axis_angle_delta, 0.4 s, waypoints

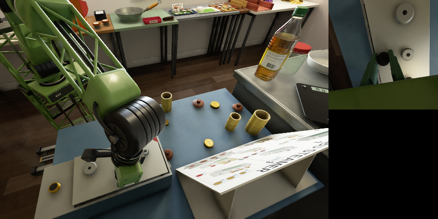R 945 -259 1055, -23 -24 -94, -82 57 5, 26. Base. Camera 1141 -322 1508, -37 58 -72, 85 53 -1

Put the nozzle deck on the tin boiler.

position: 0.3 0.1 -0.6; rotation: -0.25 0.68 0.69 0.5; gripper: 0.1
